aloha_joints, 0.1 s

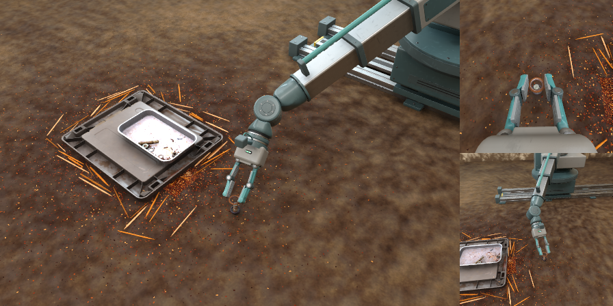R joints 24 65 138 138 62 -33 99, 839 -226 67, 79 18 -59, 22 -98 0, 30. Torso joints 27. Camera 1367 269 898, -52 -50 -69, -67 74 -4
[0.411, 1.129, 0.138, 0.138, 1.076, -0.570, 1.728, 0.32, 0.027]

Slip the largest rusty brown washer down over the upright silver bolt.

[0.411, 1.125, 0.139, 0.139, 1.080, -0.569, 1.722, 0.26, 0.027]
